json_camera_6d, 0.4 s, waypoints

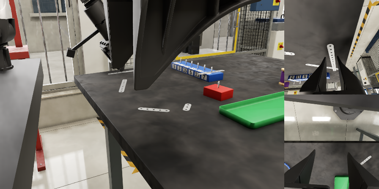R -14 -28 227, 1 94 35, -35 -33 88, 75. L -72 -87 743, 52 69 50, -43 -30 86, 26. Camera 186, -2 -94 -34
{"right": {"position": [-0.014, -0.028, 0.227], "rotation": [-0.937, 0.136, -0.321, -0.348, -0.325, 0.879], "gripper": 0.075}, "left": {"position": [-0.072, -0.087, 0.743], "rotation": [-0.741, 0.656, -0.142, -0.426, -0.296, 0.855], "gripper": 0.026}}

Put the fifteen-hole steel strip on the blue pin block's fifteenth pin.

{"right": {"position": [-0.014, -0.028, 0.227], "rotation": [-0.937, 0.135, -0.321, -0.349, -0.324, 0.879], "gripper": 0.075}, "left": {"position": [-0.075, -0.081, 0.745], "rotation": [-0.744, 0.653, -0.144, -0.426, -0.297, 0.855], "gripper": 0.026}}
